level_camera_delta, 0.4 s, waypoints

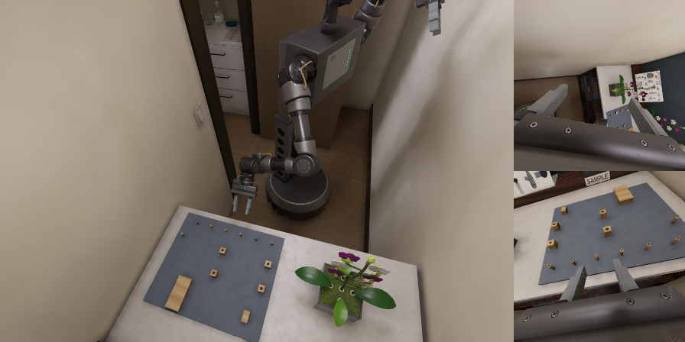R -132 980 521, -22 62 -75, -96 1 29, 49. L 529 365 799, 17 77 -62, -58 -43 -69, 110. Base. Camera 1096, -5 80 60, 100 6 0

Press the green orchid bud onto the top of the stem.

R469548516503501499500 L500500501 B500500500
